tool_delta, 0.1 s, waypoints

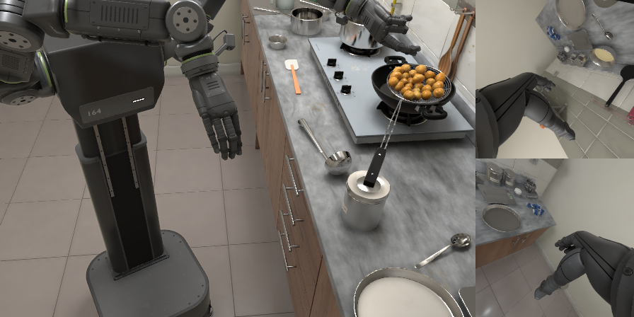R -25 480 627, 0 100 0, 49 0 -87, 81, tips 13 -10 103, 18 89 104, 3 90 105, -11 90 102, -24 88 86. L 382 411 907, 99 12 -4, 8 -32 94, 81, tips 13 11 103, 20 -89 104, 5 -90 105, -8 -33 55, -18 -32 50. Camera 1323, 0 65 76, 100 -1 0

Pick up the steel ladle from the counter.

R500499500500500500500 L505486501507492510500t500500500m500500500r500500501l500500500
